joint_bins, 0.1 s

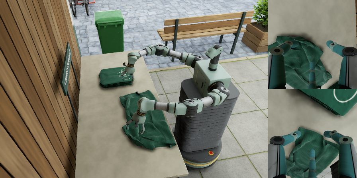R joints 106 32 -106 61 -109 96 -2, 670 -283 968, 21 0 -98, -98 -1 -21, 73, tips 0 -45 147, 39 22 146, -39 22 147. L joints 108 31 -108 54 -106 89 1, 705 307 988, 31 0 -95, 95 10 31, 88, tips 0 52 147, 45 -26 147, -45 -26 147. Torso joints 281. Base. Camera 810 1186 2117, -10 -75 -65, -99 16 -4

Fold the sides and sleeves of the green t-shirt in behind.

128 128 128 129 128 128 128 133 128 128 128 128 128 128 128 128 128 128 128 128 129 128 128 129 159 128 128 128 128 128 128 128 128 128 128 144 128 128
